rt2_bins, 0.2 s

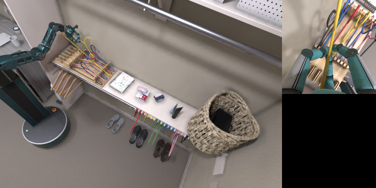R 117 685 1253, 43 35 -83, 30 -92 -24, 4, tips 0 -5 150, 11 6 154, -11 6 154. Base. Camera 1245 -19 2320, -24 50 -83, 78 61 14

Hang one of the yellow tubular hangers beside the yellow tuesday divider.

0 120 118 157 127 121 127 253 128 128 128 127 127 128 128 128 128 128 128 128
